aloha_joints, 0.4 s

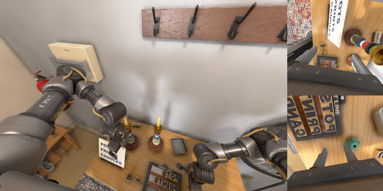R joints 67 28 -124 121 -61 -40 93, 304 -241 69, 0 -1 -100, 100 -8 0, 52. L joints 92 24 -120 136 -66 -20 93, 354 164 231, 0 0 -100, 97 -25 0, 110. Torso joints 938. Base. Camera 155 -18 826, 74 16 -66, 19 -98 -2
[1.614, 0.417, -2.099, 2.378, -1.152, -0.352, 1.619, 1.00, 1.177, 0.492, -2.170, 2.103, -1.056, -0.695, 1.623, 0.47, 0.938, 0.000, 0.000, 0.000]

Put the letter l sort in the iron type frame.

[1.614, 0.419, -2.100, 2.380, -1.152, -0.353, 1.618, 1.00, 1.272, 0.814, -2.179, 1.988, -0.871, -0.523, 1.081, 0.47, 0.938, 0.000, 0.000, 0.000]
